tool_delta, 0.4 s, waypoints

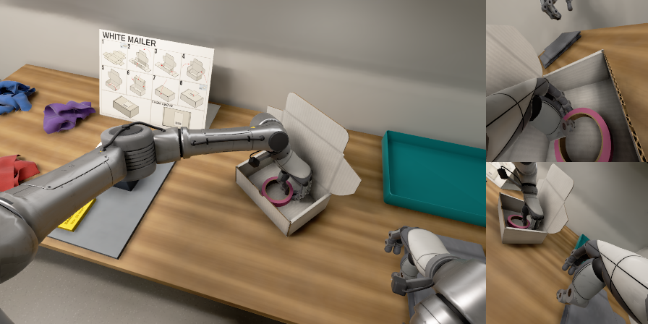R 338 602 251, 2 100 9, 20 -9 98, 40, tips 14 23 134, 25 79 135, 7 79 135, -11 43 71. L 168 736 516, 0 100 0, -90 1 43, 7, tips 17 -37 133, 25 -63 134, 6 -58 134, -11 -47 60. Base. Camera 754, 2 76 65, 100 -3 0

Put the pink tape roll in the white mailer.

R500500500500500500499t500500500i500500500m500500500r500500500 L500501502500500500518t498509501i500491501m501486501r500501505 B500500500
